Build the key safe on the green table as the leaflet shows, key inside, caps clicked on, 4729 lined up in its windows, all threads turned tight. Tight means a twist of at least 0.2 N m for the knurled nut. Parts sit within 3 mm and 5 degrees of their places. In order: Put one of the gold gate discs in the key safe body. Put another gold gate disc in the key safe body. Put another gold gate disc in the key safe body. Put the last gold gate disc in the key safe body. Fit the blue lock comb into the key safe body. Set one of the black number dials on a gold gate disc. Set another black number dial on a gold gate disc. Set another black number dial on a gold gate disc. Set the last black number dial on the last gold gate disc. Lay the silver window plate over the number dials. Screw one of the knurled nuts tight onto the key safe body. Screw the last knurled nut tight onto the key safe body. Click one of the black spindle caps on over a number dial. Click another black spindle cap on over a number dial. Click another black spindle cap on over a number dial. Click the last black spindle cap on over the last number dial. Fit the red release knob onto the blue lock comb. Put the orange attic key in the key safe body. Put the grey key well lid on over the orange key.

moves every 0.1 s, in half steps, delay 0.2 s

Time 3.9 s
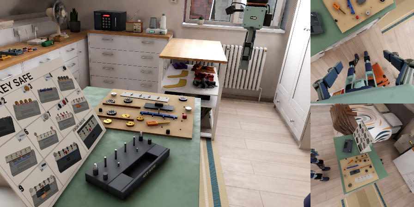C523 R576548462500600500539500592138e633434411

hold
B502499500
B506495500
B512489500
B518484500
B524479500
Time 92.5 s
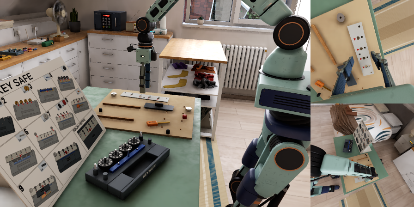C523 R491598536501600499525500597066e549470507

hold
R501520502
R502538503501500502500
R502542503
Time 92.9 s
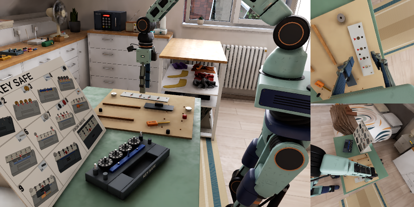C523 R491598536501600500525500597066e549469507

R501532502
R500522500
R500514500
R500506500
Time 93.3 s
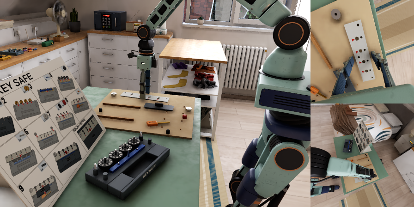C523 R492606537500600500525500597066e547473509

hold
hold
R500504500500500500478
hold
hold
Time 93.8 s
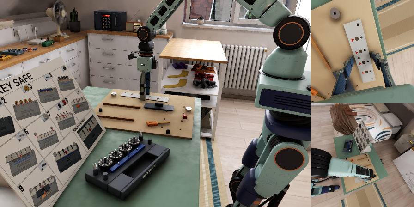C523 R492608537500600500525500597066e546474509

hold
hold
hold
hold
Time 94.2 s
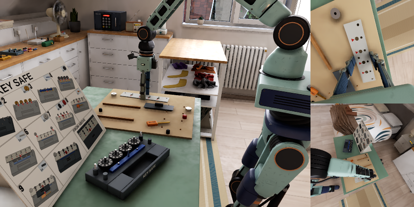C523 R492607537500600500525500597053e546474509

hold
R501476502
R502446499
R497412485500498500500
R498402465500494500500
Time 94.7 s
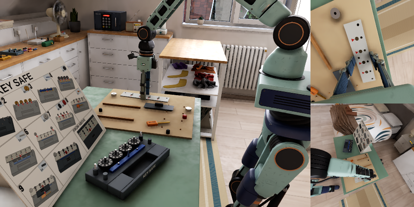C523 R492606537500600500525500597053e547473509

R493426430500480500500
R490462396499468498500
R486488376499464498500
R487496374499464498500
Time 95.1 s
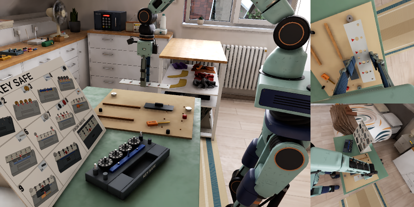C523 R491588529499600500518500598053e553461502

R489498374500466500500
R489500374500466500500
R488500373499464498500
R488500375499464498500
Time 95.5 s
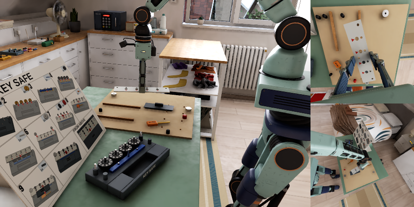C523 R489586502500600500491500600053e553457491

R489500374497466499500
R488500373498466501500
R488498375498466501500
R488498373498466501500
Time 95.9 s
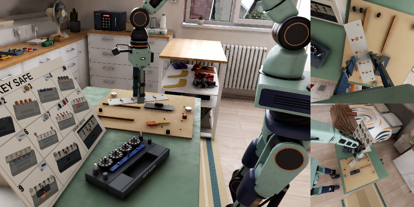C523 R486587475501600500465500594053e550457480

R488500375500466500500
R489500374500464500500
R488500375498466501500
R489500374498466501500
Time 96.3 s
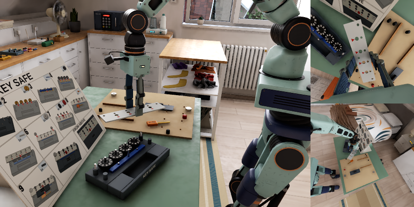C523 R484586447501600500442500582053e547459469

R490500376498466501500
R490502386498468501500
R491514416498476501500
R495526450498486501500
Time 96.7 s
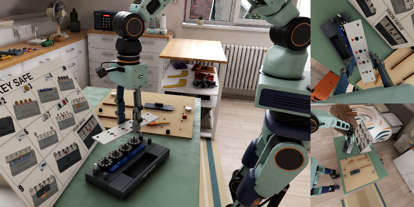C523 R482587420501600500423501564053e543466457

R497526478
R498516494
R500508500
hold
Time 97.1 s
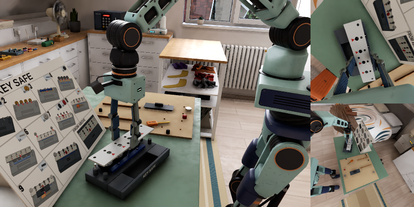C523 R481590408501600499416501554053e540472451

hold
hold
R502504499502500499500
R503508498502498499500
hold
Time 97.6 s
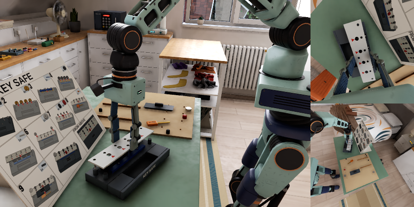C523 R480592407500600499416501554053e539473451

hold
hold
R500504500
R500508500
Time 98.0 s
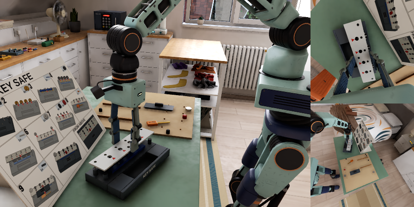C523 R481593407501600500415501553053e539473450

R500510500
R500508500501500502500
hold
hold
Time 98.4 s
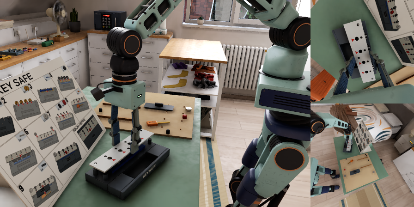C523 R481595407501600500415501553053e539474450

hold
R500504500
R500510500
R500514500
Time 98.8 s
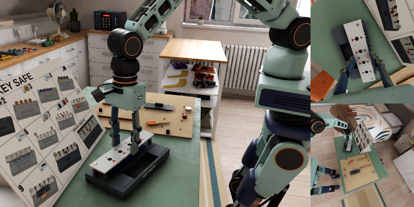C523 R481595407500600500415500553053e539474449

R500512500
hold
hold
hold
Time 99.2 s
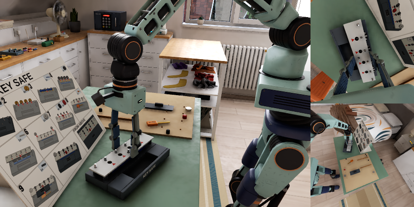C523 R481598407500600500415500553053e538476449

hold
R500502500500500500510
R500502500500500500507
hold
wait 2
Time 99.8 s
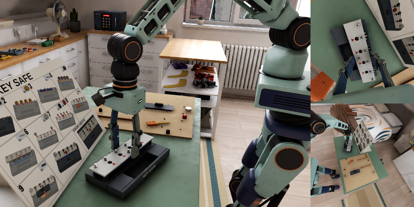C523 R481598407500600500415500553061e538476449

hold
R499472506
R497444517500502500500
R489438556500510500497
R482454594500516500500
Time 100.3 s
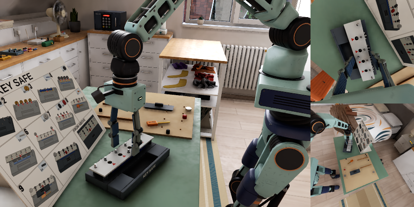C523 R481594408500600500416500554060e539474450

R476476621499520498495
R474492629499522498495
R473500635502522499500
R475500633502520499500
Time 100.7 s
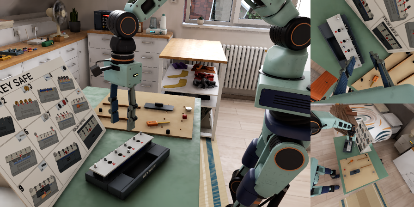C523 R477586429500600500423500564054e542467460

R475500633500520500497
R474500632500522500495
R472500630502522499500
R474500632502522499497
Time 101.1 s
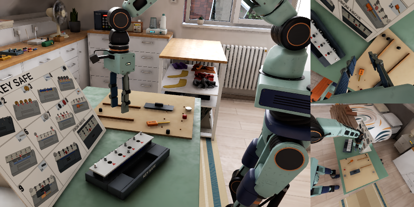C523 R471586458500600500434500575048e542466473

R474500632500522500500
R475500633501520502497
R474500632501520502500
R472500630501522502500
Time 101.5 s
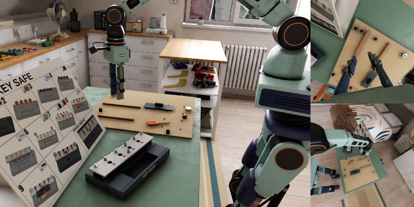C523 R465586486501600500447501585043e540470486

R474500632501522502500
R475504633502522499495
R474512629502522499500
R475526616501520502500
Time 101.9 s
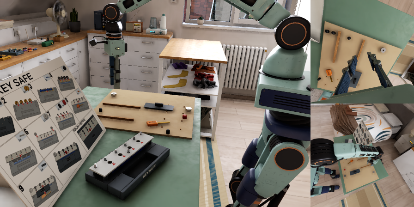C523 R459586515500600500461500592040e538479497

R484544576501512502500
R493556539
R495546513
R498528504
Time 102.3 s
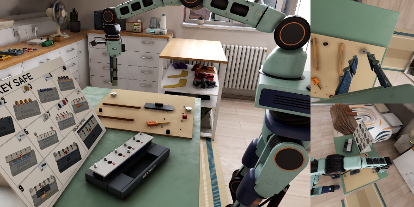C523 R455593536501600499472501596036e534497507

hold
R499504498501500502500
hold
hold
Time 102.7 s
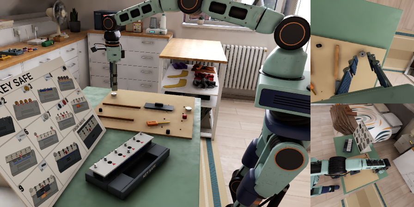C523 R455598537501600500472500596036e533503508

R501516502500502500500
R501532502
R501536502
R500526500
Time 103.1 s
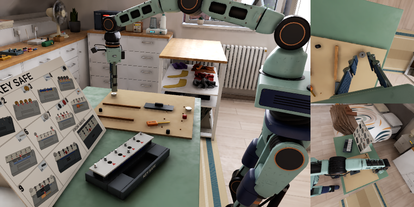C523 R455600537500600500473500596036e533503508

R500518500
R500514500
hold
hold
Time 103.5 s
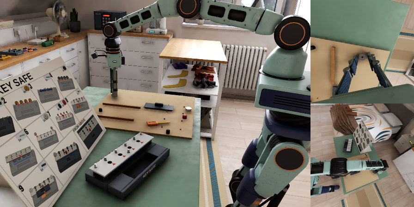C523 R455606537500600500473500596036e532507508

hold
R500500500500500500478
hold
hold
hold
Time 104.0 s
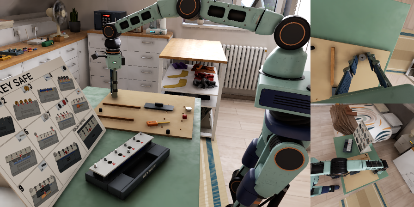C523 R455606537500600500473500596036e532507508

hold
hold
hold
hold
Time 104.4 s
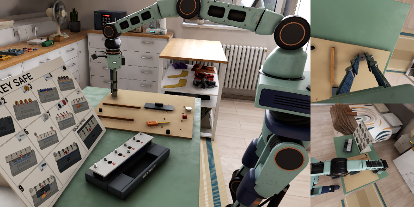C523 R455606537500600500473500596025e532507508

R500472500
R499442498
R502412489
R509406470500492500500
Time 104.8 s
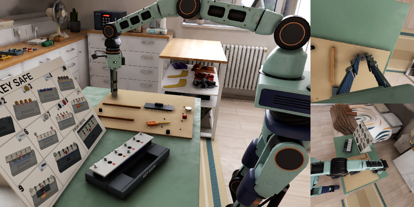C523 R455606537500600500473500596025e533506508

R514426435500466500500
R520462404499442498500
R522488386499434498500e518436473
R522496376499430498500
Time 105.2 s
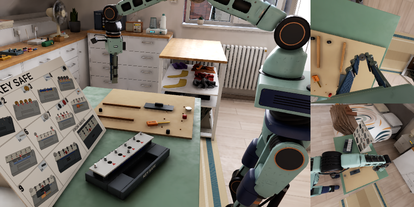C523 R456587530499600501463499593025e536488505

R525500377499432498500
R524500375499432498500
R523500378499432498500
R522500376500432500500
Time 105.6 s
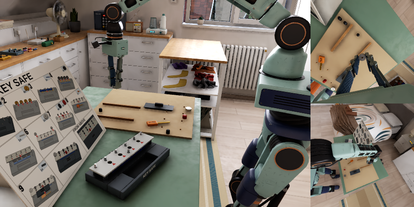C523 R460585507499600500426499567025e540476498

R520500373500432500500
R514500374499432498500
R509500375499432498500
R504500374499432498500
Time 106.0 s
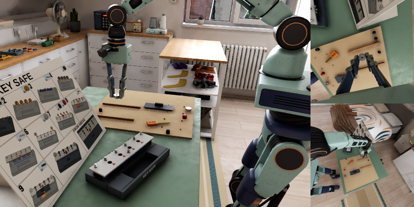C523 R466585477499600501401499516025e541470489

R500500372500432500500
R495502372500432500500
R495500375498434501500
R495500372498434501500
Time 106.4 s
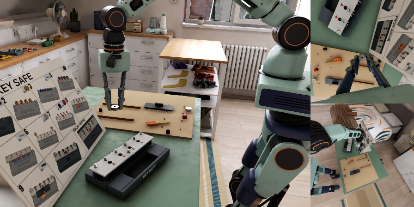C523 R467585449500600500406500465025e538472480

R495500372498432501500
R495500372500432500500
R495500375500434500500
R496500377498434501500
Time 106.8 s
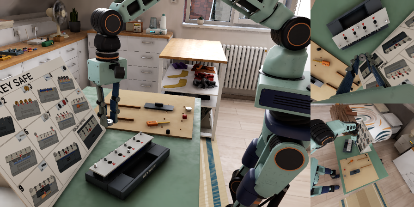C523 R467585422500600500436499423025e533479468

R496500391499442503500
R497500410499452503500
R496500437498468501500
R497500463498480501500
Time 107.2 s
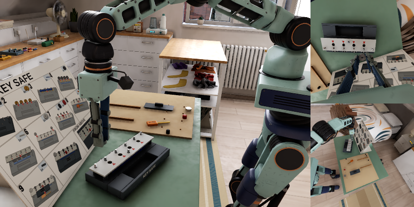C523 R466585396500600500478500402025e530491451

R499500484500490500500
hold
hold
hold
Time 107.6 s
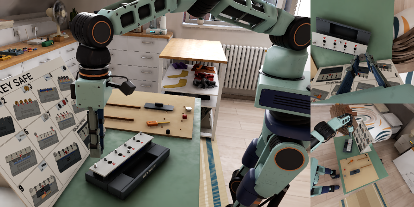C523 R465585387500600500496500400025e530496444

R494518502
R487536502
R488538501
R494528502
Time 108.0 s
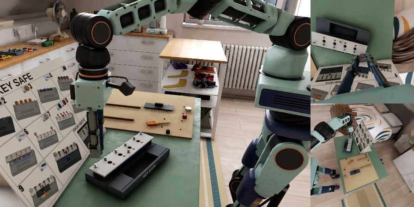C523 R465585387500600500496500400025e530498443

R498520501
R500514500
R499508498
R500502500
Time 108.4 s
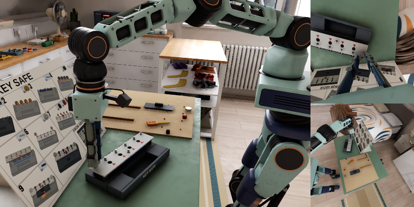C523 R463593387500600500496500400025e529503442

hold
hold
R500502500
R500506500500508500500
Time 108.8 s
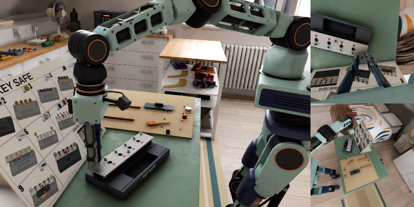C523 R463594387500600500496500400025e529503442

R500504500500546500500
R500502500500586500500
R502502499500606500500
R502502499498610501500
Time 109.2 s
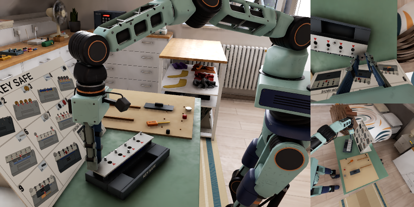C523 R463595387500600500482500402025e529503441

R502502499498610501500
R501500497500610500500e504500495
R501500497500608500500
R499500498498610501500
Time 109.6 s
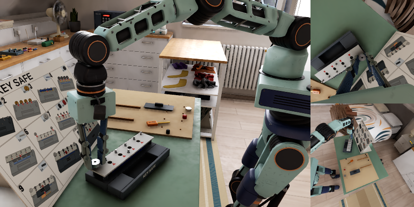C523 R463595387500600500416500446025e531501439

R499500498498610501500
R501500497498610501500
R501500497499610503500
R501500497501610502500
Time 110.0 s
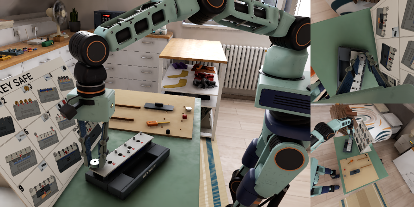C523 R464595387500600500403500524025e531501438

R499500498500610500500
R499500498498610501500
R499500498499610503500
R499500498500610500500
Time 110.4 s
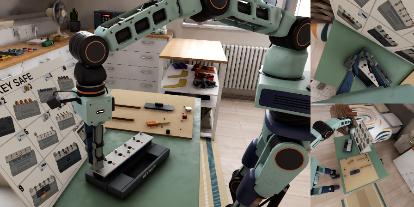C523 R464595387500600500444500583025e533500435

R499498498500612500500
R499498498499610503500
R499498498499610503500
R499498498498610501500
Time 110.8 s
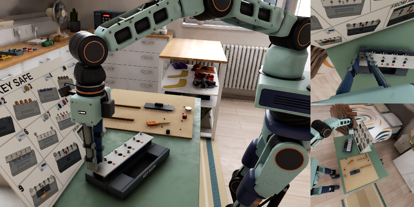C523 R464595387501600500532500595025e534499432

R499498498498610501500
R499498498498612501500
R501498497501610502500
R501498497501610502500
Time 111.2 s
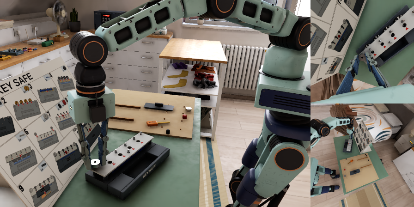C523 R464595387501600500592500540025e536499430

R501498497498612501500
R501498497498604501500
R501498497499564503500
hold
